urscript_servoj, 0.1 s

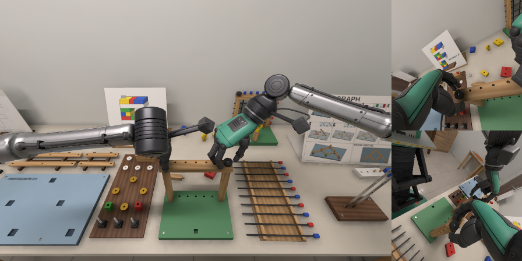R joints 81 49 -77 102 114 -75 -61, 422 -91 992, 0 0 -100, -32 95 0, 35, tips 14 22 124, 24 72 125, 7 72 125, -10 40 66, -21 39 60. L joints 83 42 -83 129 46 -103 99, 421 89 992, 0 1 -100, -95 -33 0, 35, tips 15 -22 124, 24 -71 125, 7 -72 126, -10 -41 66, -21 -39 60. Torso joints 289. Base. Head 0 35. Camera 123 0 1354, 77 0 -64, 0 -100 0
servoj([1.4144, 0.8558, -1.3445, 1.7745, 1.9821, -1.3035, -1.0600]) # right
rq_move(162) # right
set_thumb([0.014, 0.022, 0.124]) # right
set_index([0.024, 0.072, 0.125]) # right
set_middle([0.007, 0.072, 0.125]) # right
set_ring([-0.010, 0.040, 0.066]) # right
set_little([-0.021, 0.039, 0.060]) # right
servoj([1.4484, 0.7275, -1.4555, 2.2461, 0.8022, -1.7967, 1.7343]) # left
rq_move(162) # left
set_thumb([0.015, -0.022, 0.124]) # left
set_index([0.024, -0.071, 0.125]) # left
set_middle([0.007, -0.072, 0.126]) # left
set_ring([-0.010, -0.041, 0.066]) # left
set_little([-0.021, -0.039, 0.060]) # left
set_torso([0.289])
set_base([0.000, 0.000, 0.0000])
set_head([-0.0004, 0.6182])

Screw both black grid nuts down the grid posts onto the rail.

servoj([1.4122, 0.8654, -1.3440, 1.7838, 1.9757, -1.2906, -1.0405]) # right
rq_move(187) # right
set_thumb([0.015, 0.026, 0.124]) # right
set_index([0.024, 0.067, 0.125]) # right
set_middle([0.007, 0.068, 0.125]) # right
servoj([1.4498, 0.7377, -1.4518, 2.2505, 0.8089, -1.7786, 1.7059]) # left
rq_move(189) # left
set_thumb([0.015, -0.027, 0.124]) # left
set_index([0.024, -0.067, 0.125]) # left
set_middle([0.007, -0.066, 0.126]) # left
set_little([-0.021, -0.039, 0.059]) # left
set_base([0.000, 0.000, 0.0001])
